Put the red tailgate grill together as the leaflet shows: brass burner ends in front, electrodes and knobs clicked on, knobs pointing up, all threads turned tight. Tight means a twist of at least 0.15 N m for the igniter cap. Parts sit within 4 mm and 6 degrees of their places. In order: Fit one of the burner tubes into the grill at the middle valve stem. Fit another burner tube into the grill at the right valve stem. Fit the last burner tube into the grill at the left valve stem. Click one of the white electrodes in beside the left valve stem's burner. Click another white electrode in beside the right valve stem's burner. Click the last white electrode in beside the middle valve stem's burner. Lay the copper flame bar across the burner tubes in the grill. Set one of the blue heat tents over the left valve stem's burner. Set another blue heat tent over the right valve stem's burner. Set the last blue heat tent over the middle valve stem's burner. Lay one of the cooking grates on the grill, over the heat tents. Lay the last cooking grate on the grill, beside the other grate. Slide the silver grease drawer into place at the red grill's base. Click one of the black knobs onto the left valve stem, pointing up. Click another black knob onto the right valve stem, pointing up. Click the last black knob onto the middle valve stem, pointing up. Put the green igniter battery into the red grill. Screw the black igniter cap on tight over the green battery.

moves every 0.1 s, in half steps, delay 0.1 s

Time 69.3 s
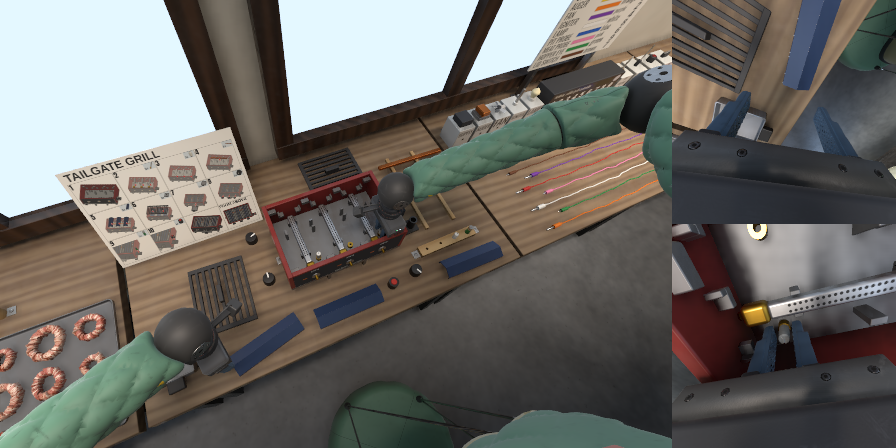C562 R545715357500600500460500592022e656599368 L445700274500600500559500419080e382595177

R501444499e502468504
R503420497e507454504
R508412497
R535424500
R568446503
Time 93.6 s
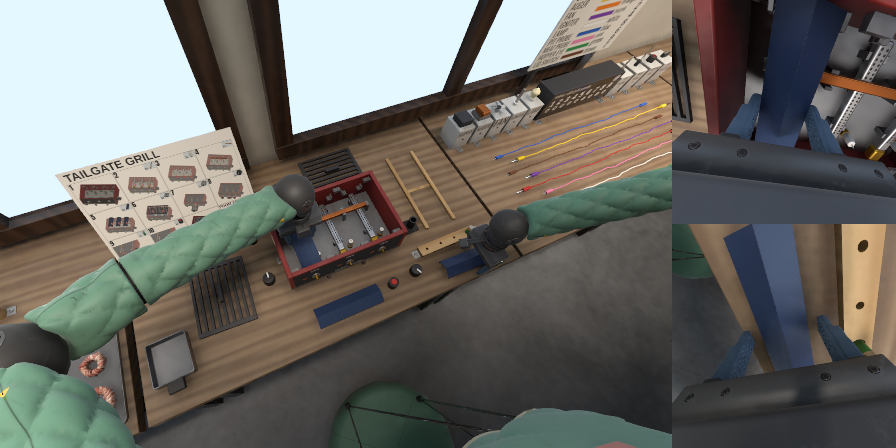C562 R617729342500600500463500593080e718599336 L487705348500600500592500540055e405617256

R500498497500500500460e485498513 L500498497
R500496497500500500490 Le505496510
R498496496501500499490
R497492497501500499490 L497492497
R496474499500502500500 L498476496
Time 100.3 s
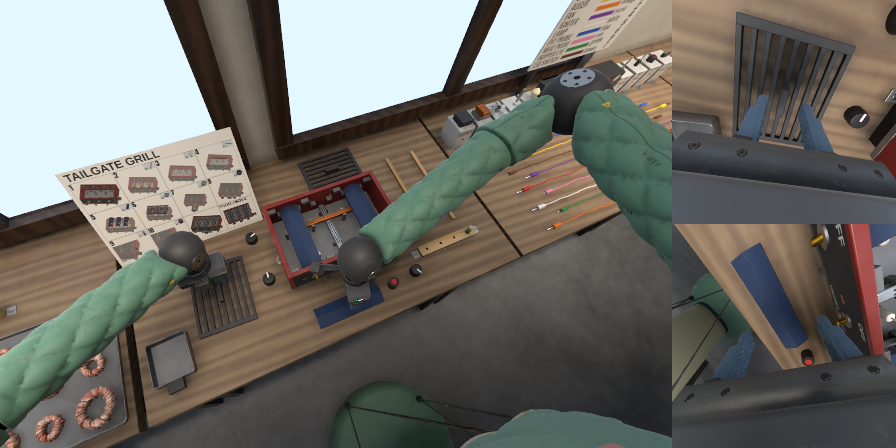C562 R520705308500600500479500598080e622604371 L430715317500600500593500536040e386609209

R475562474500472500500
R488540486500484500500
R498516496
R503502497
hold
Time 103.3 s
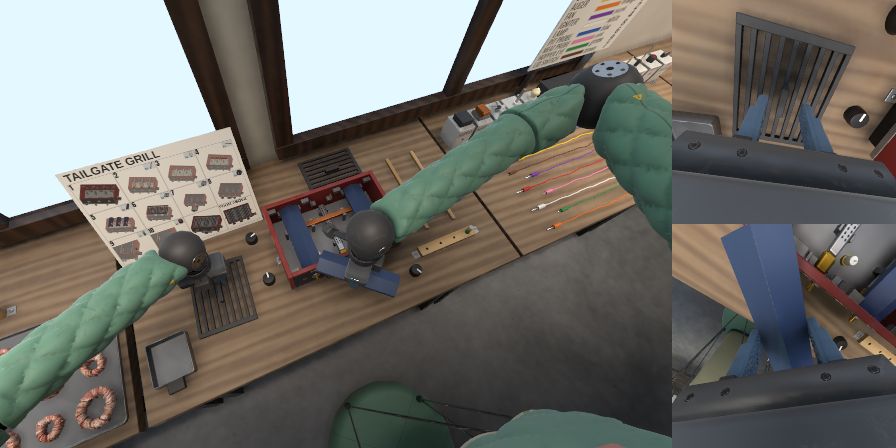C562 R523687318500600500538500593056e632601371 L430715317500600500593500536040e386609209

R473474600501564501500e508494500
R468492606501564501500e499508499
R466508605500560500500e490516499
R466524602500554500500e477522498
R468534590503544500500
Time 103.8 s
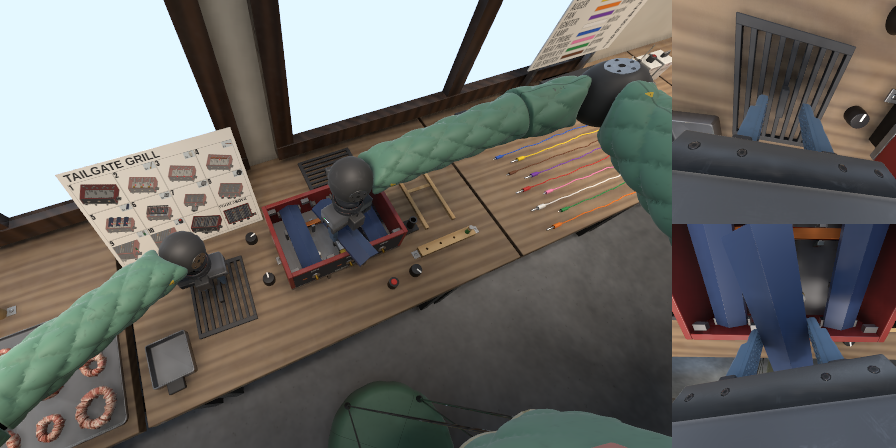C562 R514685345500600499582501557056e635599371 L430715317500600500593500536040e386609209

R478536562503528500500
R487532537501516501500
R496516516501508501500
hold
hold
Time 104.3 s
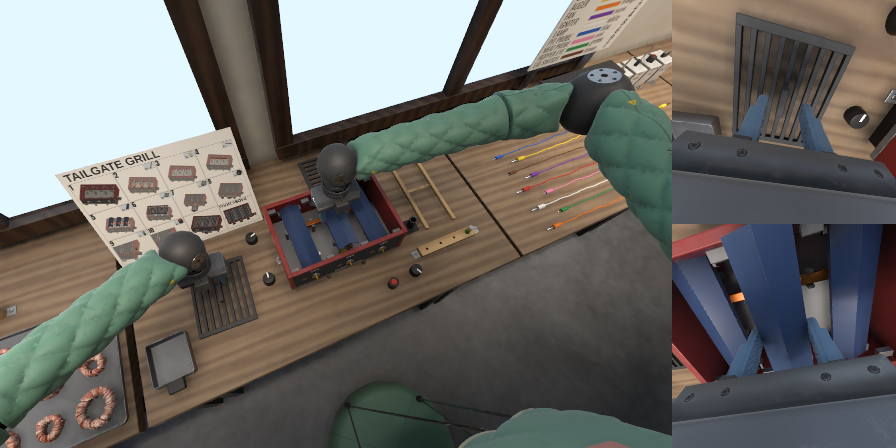C562 R509692358500600500592500539056e632604371 L430715317500600500593500536040e386609209

hold
R503522497
R503544497500498500500
R503550497
R501540499
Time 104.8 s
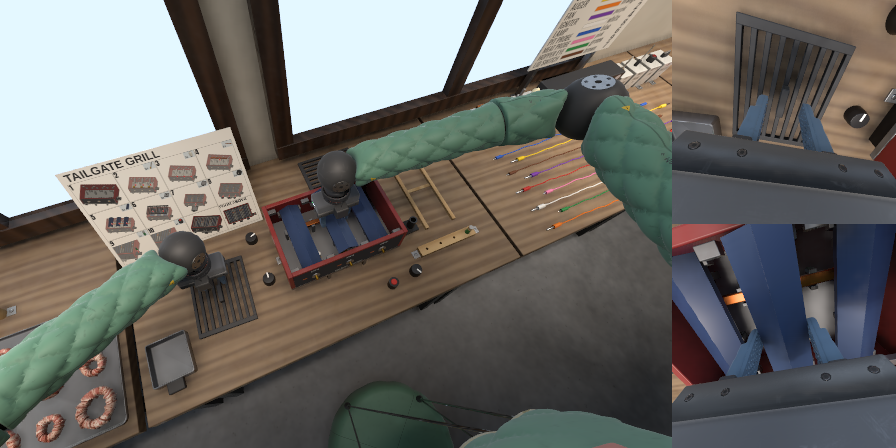C562 R510699357500600500592500540056e631607370 L430715317500600500593500536040e386609209

R503532497501500501500
R503522497
R503510500
hold
hold
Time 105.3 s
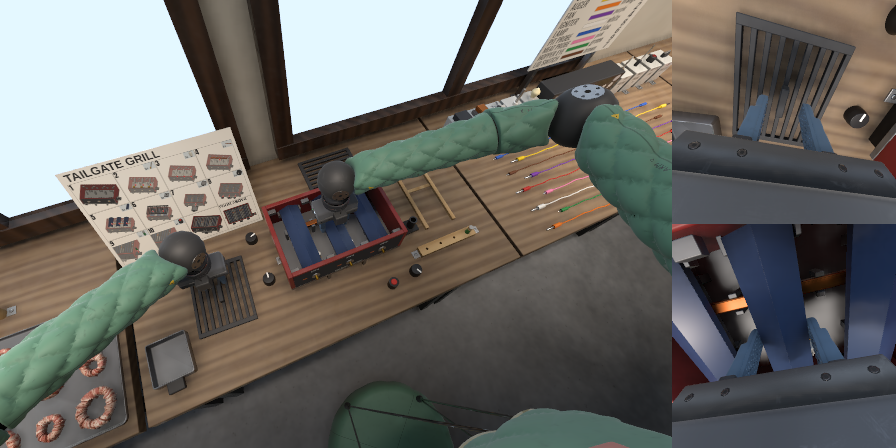C562 R509706357500600500592500540056e630612369 L430715317500600500593500536040e386609209

hold
L508516486500502500500
L515534475
L512544478
L507544490
L503536497
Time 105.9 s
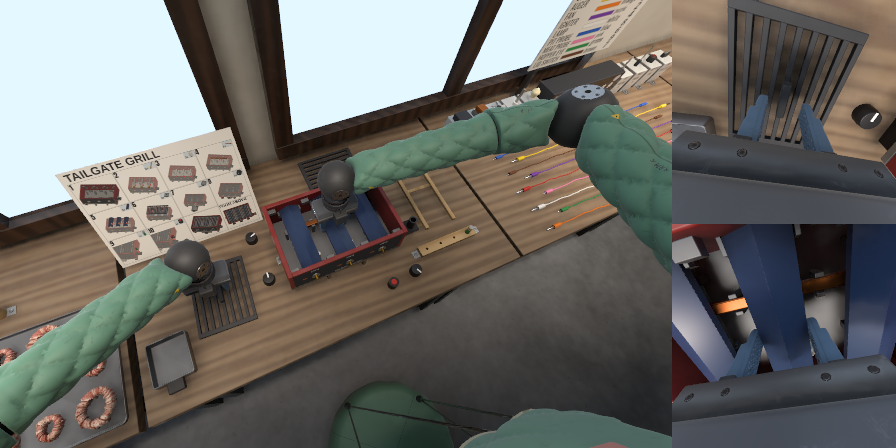C562 R510706357500600500592500540056e630612369 L432721314500600500594500535040e386611208

R503498497500500500511 L503524500500500503460
L504510498
L504500498500500500500
hold
hold
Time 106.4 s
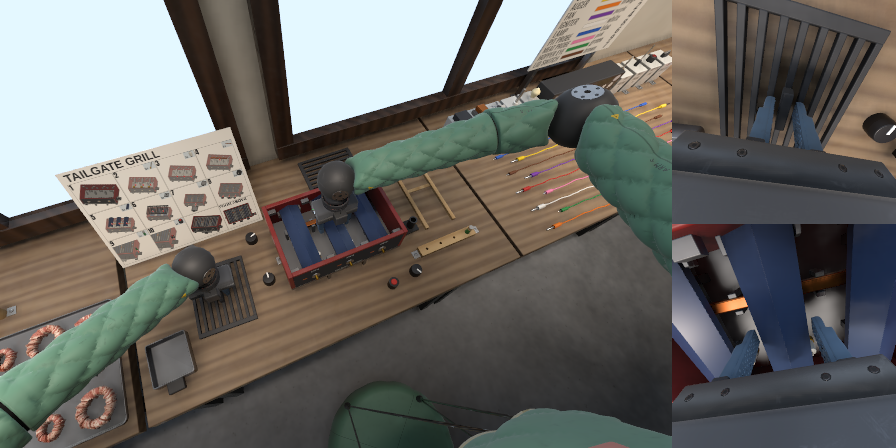C562 R510706357500600500592500540067e630612369 L432727313500600500594500535013e387614210

R503498500
R503494500 L503492500
R503472500 L506470500
R507448501500498500500e497474506 L513438504
R523438513500490500500e514464508 L529404513e495468514
R546442526500480500500e536464506 L546380521e497464527
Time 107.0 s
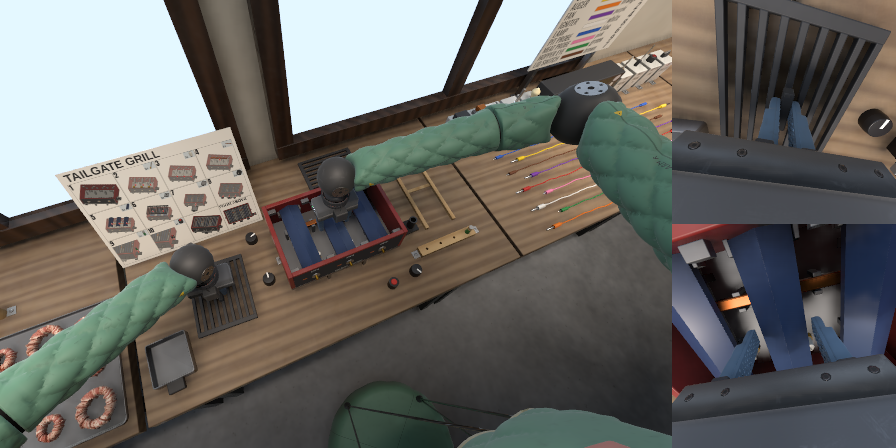C562 R510701358500600500591500540067e631609370 L433723314500600500594500535012e386612209

R574460547500464500500e559470500 L561376529500498500500e500470538
R593476558500448500474e573472497 L571382535500496500500e506476552
R596488564500436500500e575476493 L580398543500494500500e511482567
R592492560500432500500e568480492 L588408552e519488583
R583494555500432500500e558484491 L596426556500496500500e527496595
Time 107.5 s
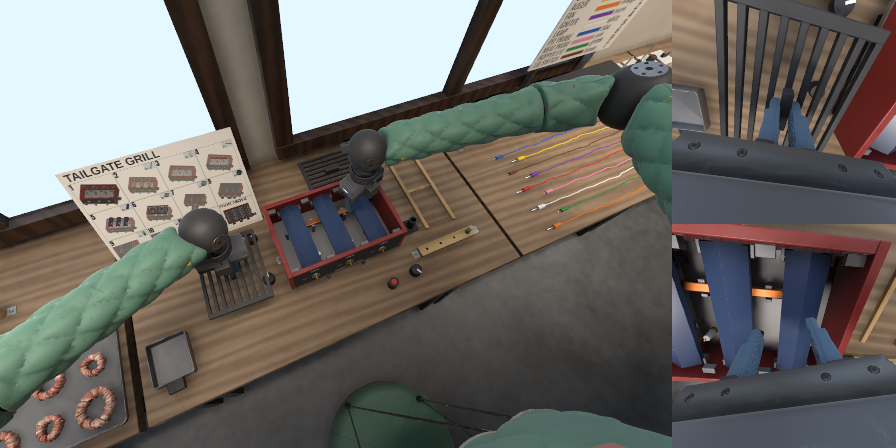C562 R528692370500600500570500571044e650599370 L448695322500600500593500538012e386604217

R579498553500432500500e553486489 L601442558e534502605
R580502552500432500500e552488488 L609462562e544508617
R581504550500432500500 L609482565e553516620
R587508556500430500500 L612502568e561526619
R590514559500432500500 L603518562e565532609
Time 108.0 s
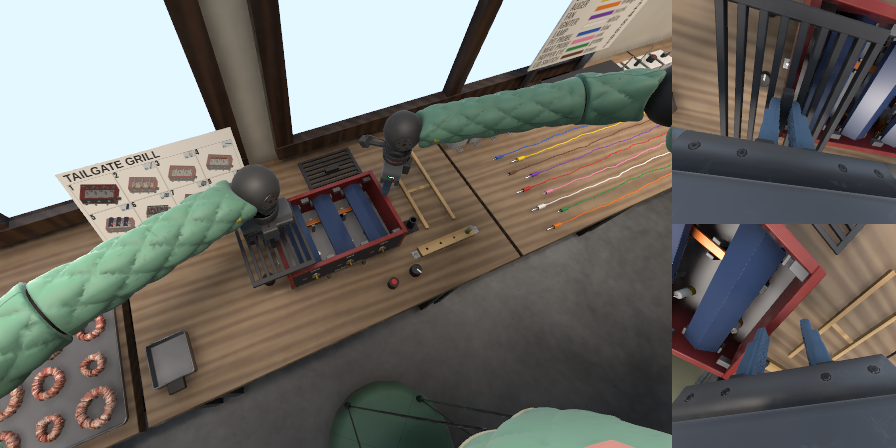C562 R549692385500600500516500599041e667594366 L474683338500600500592500540012e395604242

R587524556500438500500 L578526545e554528583
R579530551500448500500 L548524528
R562528538501464499500 L522514512
R539516525501480499500
R517504511500490500500
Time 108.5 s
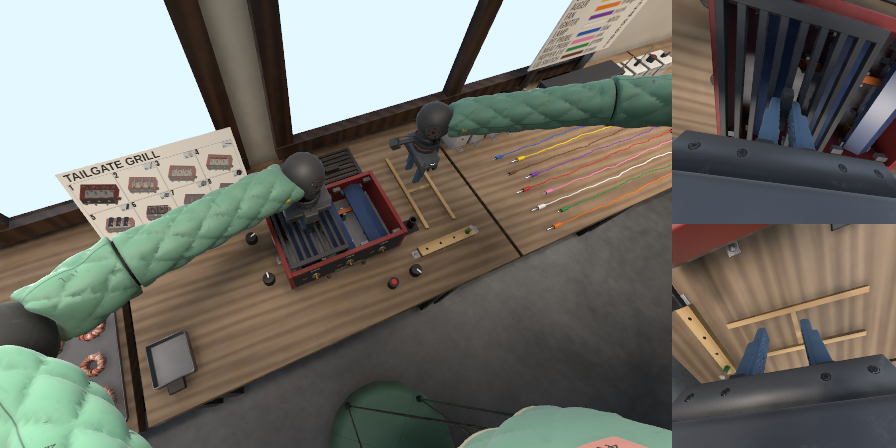C562 R570700399500600500465500594041e681594361 L492690350500600500592501540012e406610260

hold
R500498497
hold
hold
hold
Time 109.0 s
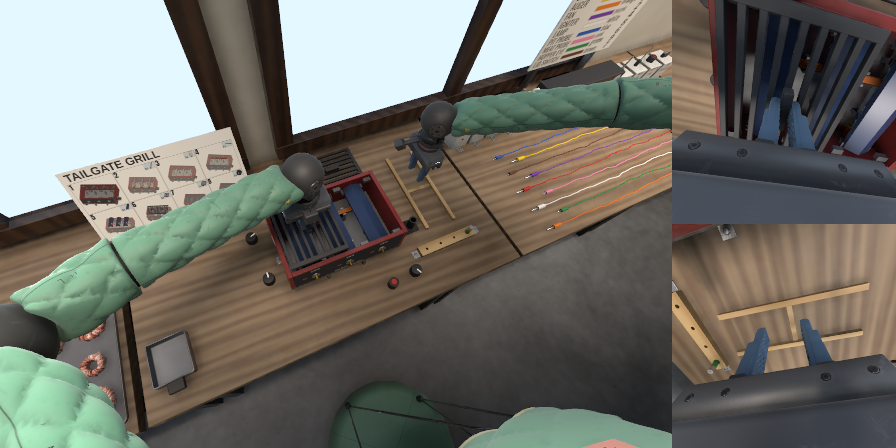C562 R573701401500600499461500592041e682594360 L492690350500600500592500540012e406610260

R497496494 L497492494
R494494495 L495492493
R494494495
hold
hold
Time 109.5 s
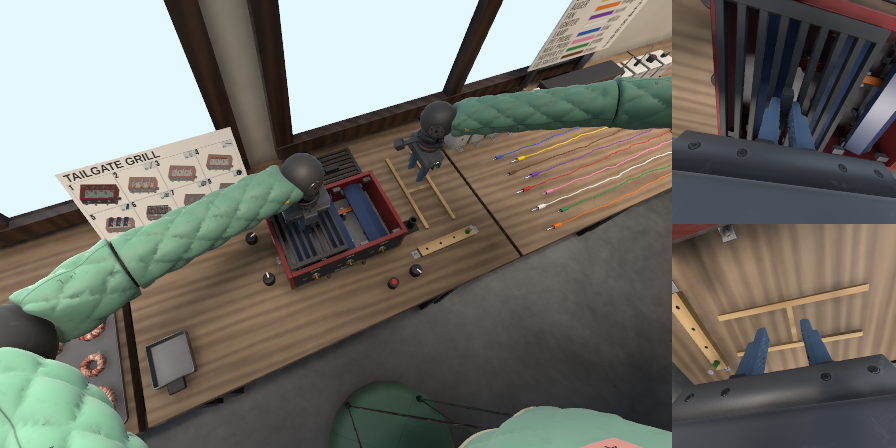C562 R572700401500600499461500592041e682594360 L491690349500600500592500540012e405610259

hold
L500506497
L499518499
L500522497
L499514499
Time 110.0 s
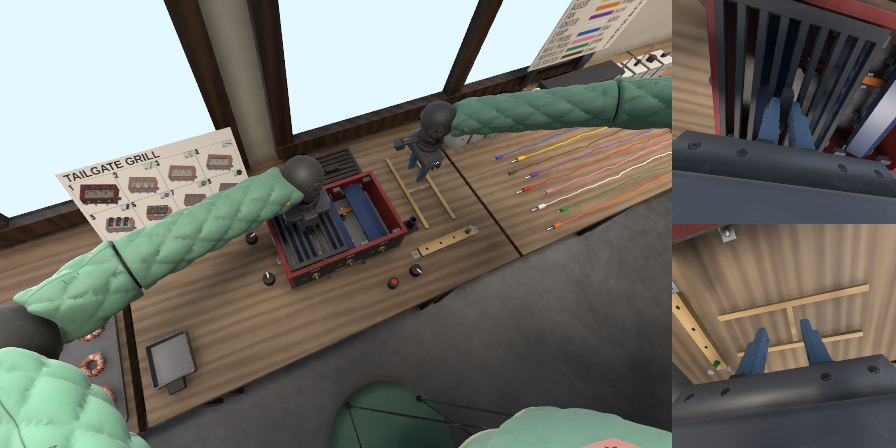C562 R572701401500600499461500592041e682594360 L492693349500600499592500540012e406611259

L500510497
hold
hold
hold
L500486497
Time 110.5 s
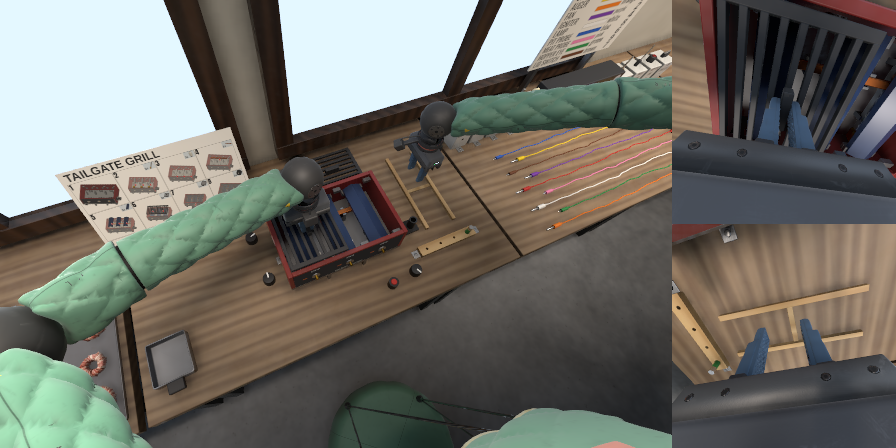C562 R572700401500600499461500592041e682594360 L492694349500600499592500540012e406612260

L500468497
L500466497
hold
hold
L498490496
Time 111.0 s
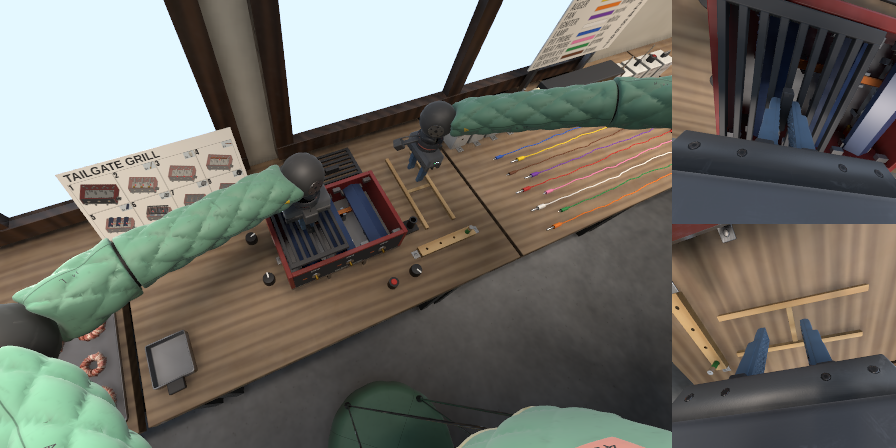C562 R572701401500600499461501592041e682594360 L492690350500600500592500540012e405611260

hold
hold
L499500499506500503500
L499506499510500504500
L498510496507500504500
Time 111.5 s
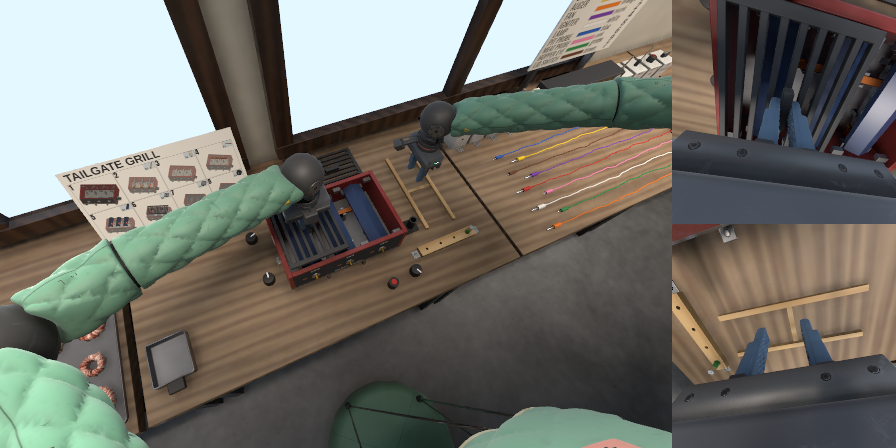C562 R572701401500600499461500592041e682594360 L492691350499600501592500540012e405611259

L498510496
L500512497
L500510497
L500504497
hold
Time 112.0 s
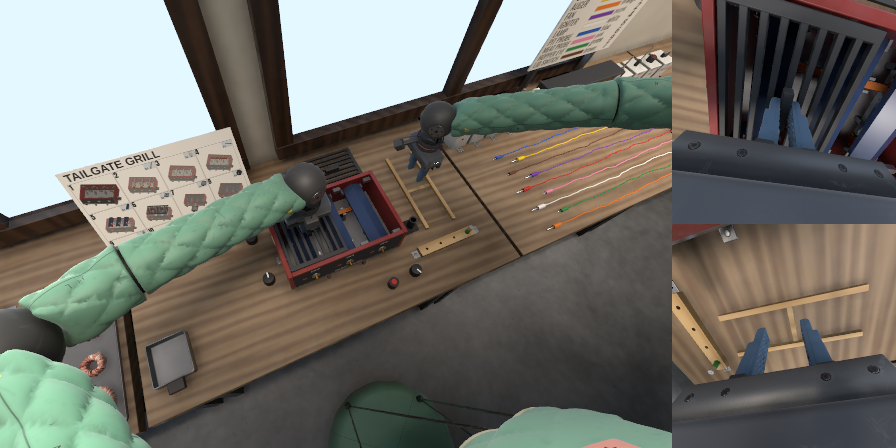C562 R572700401500600499461500592041e682594360 L491695350497600504592501540012e406613259

hold
hold
L500498497500500500518
hold
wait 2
R496498499 L500494497
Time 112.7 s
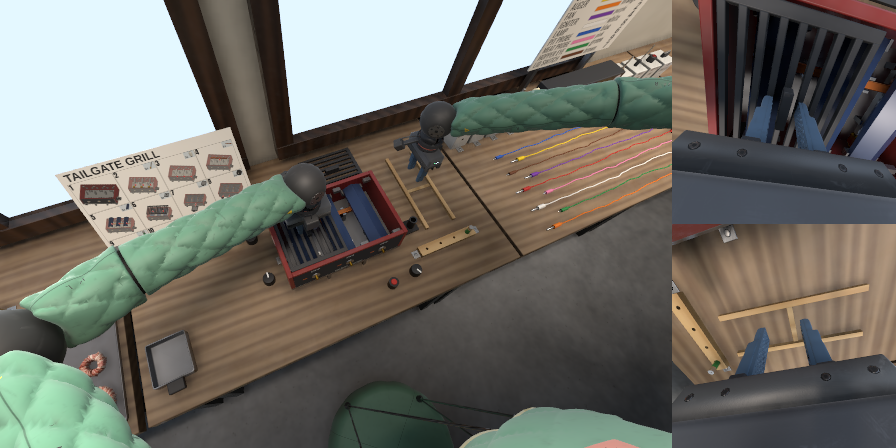C562 R572700401500600499461500592041e682594360 L492695350498600504592500540030e406613259

R478500504 L498470496e503484511
R455502510 L494450489
R426504519 L467454456
R405510527 L441474419500500500534
R392510528e380526533 L424490400499498499500
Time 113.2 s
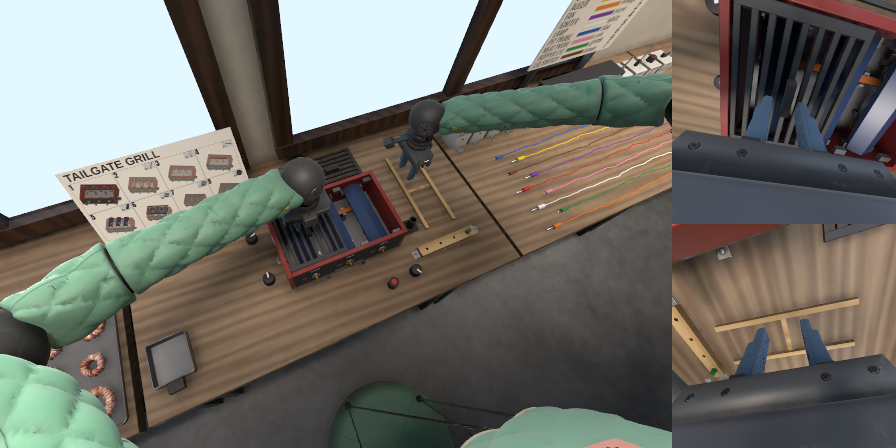C562 R563702404500600499461501592041e673596364 L489688346497600504592501540030e402608255

R389510529503500500500e375524529 L421498397
R388512530e372526524 L419504396
R394518530 L421508400
R394518530 L421512403497498500500e464486391
R396520530 L422518404e470484391
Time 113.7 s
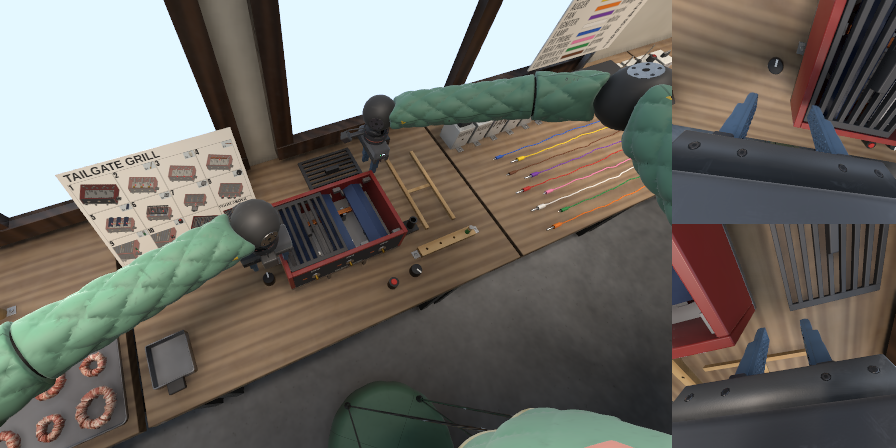C562 R535706412500600500462500592041e645601370 L469688320498600504592500540064e388605225

R398524528 L420524404497498500500e476488388
R406524525 L421526406e483490392
R426524519 L418530406497498500500e489490394
R454518512 L423534407e494490400
R482510505 L424538408499498499500e499488404
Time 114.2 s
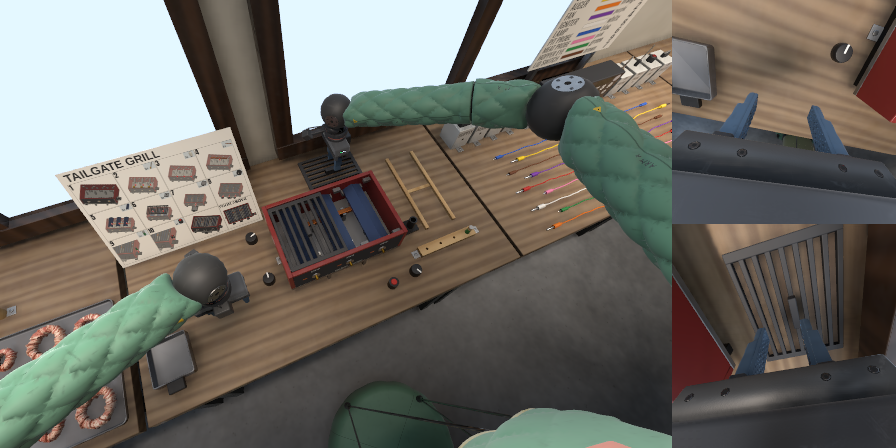C562 R509713419500600499461501592041e616608369 L447695296499600502591500542064e382601193

L426540410499498499500e502486409
R506498500 L427540411e506488416
L427542411497500500500e508488423
L427544408e510484427
L434542415
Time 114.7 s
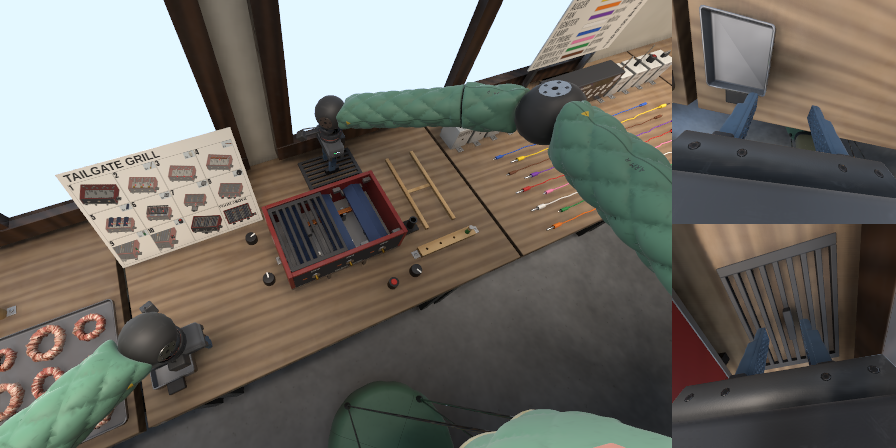C562 R506714420500600500462500592041e613610369 L426707271500600501590500543064e384596165

L450536430500498500500
L468526452
L486512474
L497502492
hold
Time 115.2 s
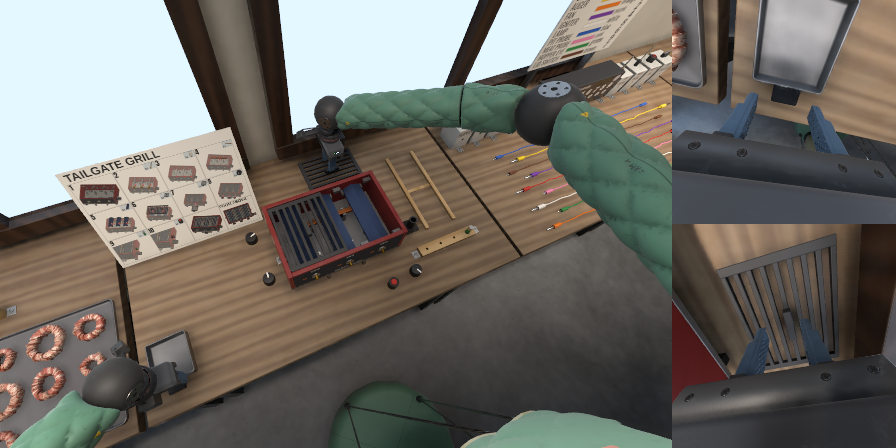C562 R506715419500600500461500592041e613610369 L414716256500600500590500543064e386592152

hold
hold
hold
R504496498 L506496500
R506496500 L507496501
R506496500
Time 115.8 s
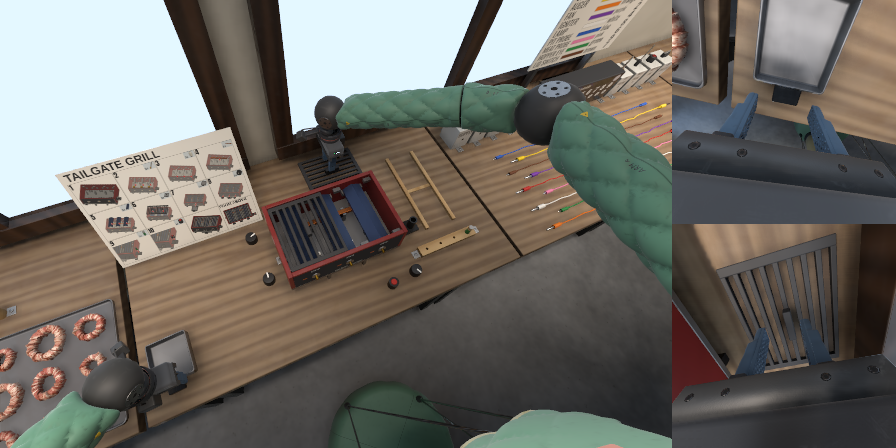C562 R506715420500600500461500592041e613610369 L414716256500600500590500543064e386592152

hold
hold
hold
R512516508500498500500
R520536516500496500500
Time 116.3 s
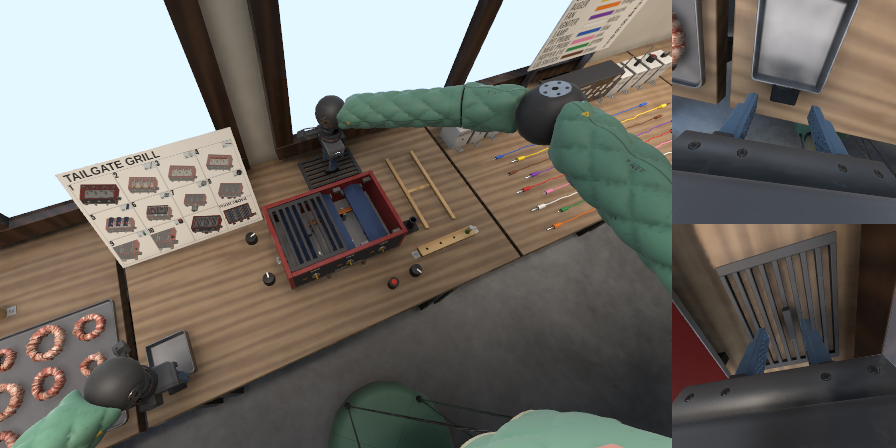C562 R506715420500600500461500592041e613610369 L415716256500600500590500543064e386593152

R519548512
R510544504
R506536500
R504524498500500500460
R501510499 L503496497
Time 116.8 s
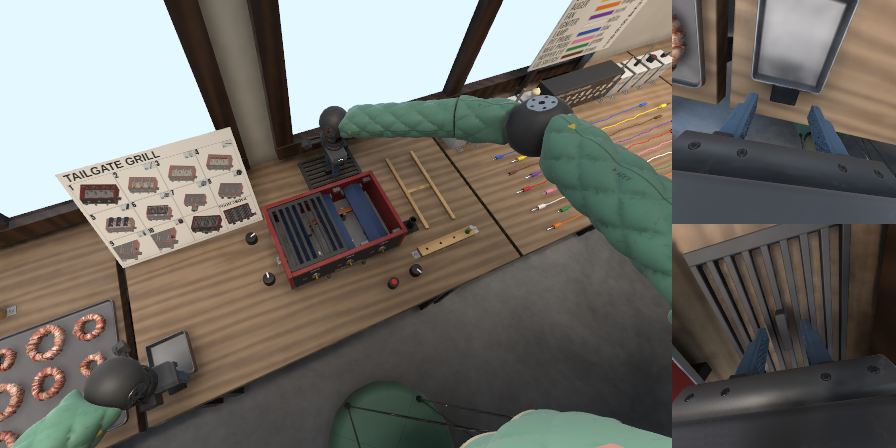C562 R509726422500600500460500592041e611616367 L415716256500600500590500543064e386593152

hold
hold
hold
hold
R503492500
R503472500
